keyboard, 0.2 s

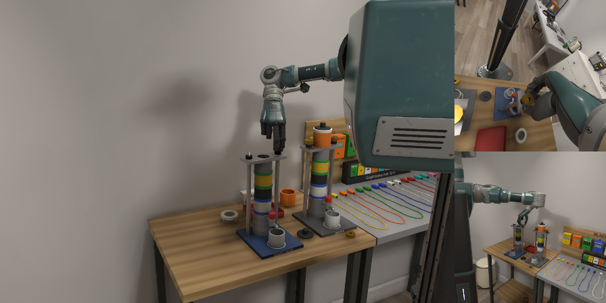R 156 296 1042, 1 100 1, -8 1 -100, 21, tips 16 30 124, 24 66 125, 6 65 124, -10 43 56, -22 42 51. Base. Camera 595, 0 29 96, 100 1 0

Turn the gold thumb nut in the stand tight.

> e25 x15
